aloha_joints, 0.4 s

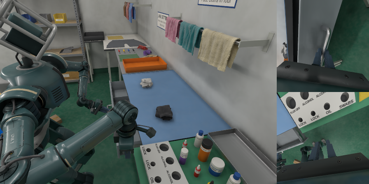R joints 99 75 -89 105 -81 96 -139, 417 -375 959, 1 8 -100, -18 -98 -8, 22. L joints 54 57 -124 128 -30 -79 27, 351 225 709, 83 0 -56, -56 0 -83, 12. Torso joints 326. Base. Camera 369 -776 1472, 18 83 -52, 98 -22 0
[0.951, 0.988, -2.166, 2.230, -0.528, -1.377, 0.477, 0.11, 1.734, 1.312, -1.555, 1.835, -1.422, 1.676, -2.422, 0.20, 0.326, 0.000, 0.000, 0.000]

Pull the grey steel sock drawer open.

[0.917, 0.999, -2.173, 2.261, -0.548, -1.402, 0.472, 0.00, 1.735, 1.316, -1.554, 1.839, -1.422, 1.676, -2.421, 0.20, 0.327, 0.000, 0.000, 0.000]
